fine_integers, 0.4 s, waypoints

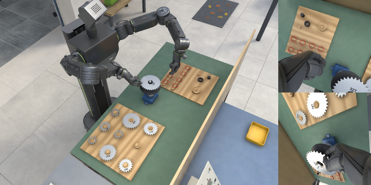R 407 58 188, 79 61 1, 4 -4 -100, 0, tips 17 52 93, 17 63 106, 2 63 105, -8 27 57, -17 28 51. L 492 225 198, -25 -78 -57, -18 -54 82, 0, tips 20 -62 87, 18 -69 106, 3 -70 105, -8 -27 57, -17 -29 51. Base. Camera 1067 -626 1259, -45 44 -78, 74 67 -4
40665,5750,18784,-14667,6695,-7627,0,1687,5248,9276,1705,6335,10577,244,6336,10505,-799,2735,5671,-1684,2847,5146,49152,22497,19805,21576,-3465,-1717,0,2026,-6215,8737,1790,-6852,10578,290,-6978,10514,-798,-2727,5672,-1667,-2868,5106,0,0,0

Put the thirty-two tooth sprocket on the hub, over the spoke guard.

40500,5560,18305,-14064,6620,-7604,0,1677,5687,8960,1706,5593,10460,267,5988,10417,-777,2702,5743,-1564,2844,5178,49166,22471,19786,21587,-3462,-1722,32,2118,-6302,8725,1790,-6779,10583,290,-6977,10466,-818,-2727,5677,-1633,-2887,5079,2,1,0
